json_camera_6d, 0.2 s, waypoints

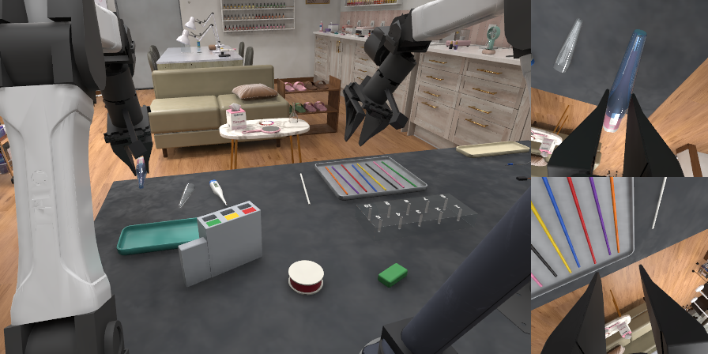R 206 -87 776, -44 67 60, -89 -22 -41, 39. L -249 -16 676, -1 71 70, -95 21 -23, 22. Camera 367, -3 -90 -43
{"right": {"position": [0.206, -0.087, 0.776], "rotation": [0.140, 0.714, -0.686, -0.888, -0.216, -0.407], "gripper": 0.039}, "left": {"position": [-0.249, -0.016, 0.676], "rotation": [0.307, 0.669, -0.677, -0.952, 0.206, -0.228], "gripper": 0.022}}

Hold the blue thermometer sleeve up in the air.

{"right": {"position": [0.182, -0.092, 0.783], "rotation": [0.125, 0.773, -0.622, -0.831, -0.261, -0.491], "gripper": 0.039}, "left": {"position": [-0.235, -0.023, 0.662], "rotation": [0.217, 0.706, -0.674, -0.974, 0.206, -0.098], "gripper": 0.018}}
